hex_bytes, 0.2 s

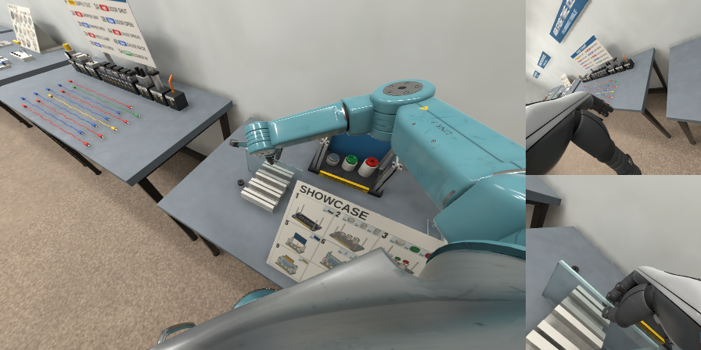R 38 465 434, 3 100 5, 49 -6 87, 0, tips 15 37 124, 24 52 126, 6 53 124. L -479 176 141, 0 100 0, 34 0 -94, 96, tips 15 12 123, 21 -106 124, 4 -106 125. Base. Head -20 52. Camera 1388, 0 79 62, 100 0 0

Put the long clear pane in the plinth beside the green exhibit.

84981A65A800800800FFF800800800800800800800800800800800800800800800000800800800800800800800800800800800800800800
